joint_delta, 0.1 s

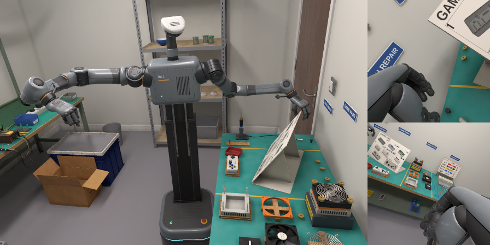R joints 45 95 -44 70 -39 89 108, 500 -418 435, -12 15 -98, 43 90 8, 0, tips 24 44 80, 24 48 124, 6 44 75, -13 40 67. L joints -42 23 77 76 -102 60 120, 22 759 171, 4 17 -98, -79 -59 -13, 30, tips 16 -24 123, 26 -70 125, 6 -70 125, -13 -40 67. Torso joints 769. Base. Camera 1527 119 910, -90 -5 -44, -2 100 -8

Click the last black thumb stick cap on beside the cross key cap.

Rt499499500i500499500m500500501r500500500 L530534482437444444581501t500500500i500500500m500500500r500500500 B500500500
